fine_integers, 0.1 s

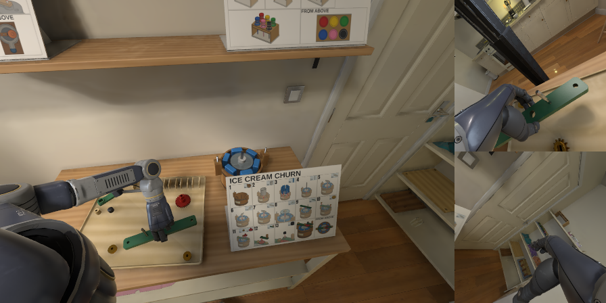R 357 -401 1280, 26 -33 -91, 89 -29 36, 96, tips 15 -12 123, 21 106 124, 4 106 125, -13 107 122, -28 104 102. L 309 326 940, 0 0 -100, 80 60 0, 30, tips 15 -25 125, 24 -70 125, 6 -70 125, -10 -42 56, -22 -42 51. Base. Camera 112 23 1598, 69 20 -69, 28 -96 0
35748,-40087,127982,22305,15378,374,9600,1494,-1203,12306,2111,10564,12424,395,10632,12533,-1254,10668,12163,-2815,10435,10223,30913,32605,93957,-14080,-28035,19,2987,1474,-2501,12452,2365,-6982,12501,616,-6994,12484,-986,-4221,5595,-2206,-4172,5076,0,0,0

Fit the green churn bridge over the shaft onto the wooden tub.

35711,-40066,127971,22302,15380,372,9600,1492,-1200,12307,2112,10562,12425,393,10631,12533,-1256,10665,12164,-2816,10434,10224,32403,31457,94883,-11848,-29072,77,1498,1894,-5866,11171,2177,-5292,12002,516,-5407,11886,-996,-4204,5618,-2177,-4171,5063,7,-4,-1
